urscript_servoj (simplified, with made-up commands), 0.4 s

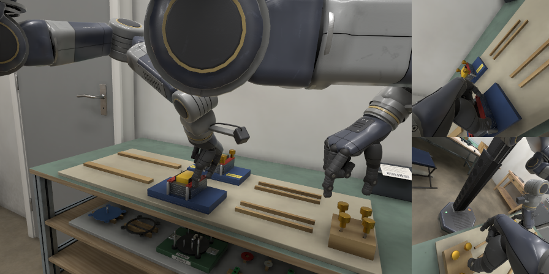R joints 69 89 -94 76 122 -105 -119, 382 -360 130, 0 0 -100, -65 76 0, 46, tips 15 5 124, 15 88 125, 6 44 74, -10 40 66, -22 39 59. L joints -9 96 -113 98 61 -90 107, 401 -44 74, 0 24 -97, -100 1 0, 35, tips 15 -12 125, 15 -81 126, 6 -43 74, -10 -40 66, -22 -39 60. Torso joints 562. Base. Camera -157 -336 329, 86 45 -23, 47 -88 4
right: servoj([1.1967, 1.5605, -1.6459, 1.3346, 2.1341, -1.8356, -2.0805])
right: rq_move(134)
right: set_thumb([0.015, 0.005, 0.124])
right: set_index([0.015, 0.088, 0.125])
right: set_middle([0.006, 0.044, 0.074])
right: set_ring([-0.010, 0.040, 0.066])
right: set_little([-0.022, 0.039, 0.059])
left: servoj([-0.1574, 1.6783, -1.9775, 1.7143, 1.0665, -1.5683, 1.8729])
left: rq_move(162)
left: set_thumb([0.015, -0.012, 0.125])
left: set_index([0.015, -0.081, 0.126])
left: set_middle([0.006, -0.043, 0.074])
left: set_ring([-0.010, -0.040, 0.066])
left: set_little([-0.022, -0.039, 0.060])
set_torso([0.562])
set_base([0.000, 0.000, 0.0000])

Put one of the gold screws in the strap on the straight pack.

right: rq_move(135)
right: set_middle([0.007, 0.044, 0.075])
right: set_ring([-0.010, 0.040, 0.065])
right: set_little([-0.021, 0.039, 0.060])
left: servoj([-0.1501, 1.6862, -1.9559, 1.7200, 1.0688, -1.5644, 1.8750])
left: rq_move(135)
left: set_thumb([0.015, -0.005, 0.125])
left: set_index([0.015, -0.088, 0.126])
left: set_middle([0.007, -0.043, 0.074])
left: set_little([-0.021, -0.039, 0.060])
set_base([0.000, 0.000, -0.0003])
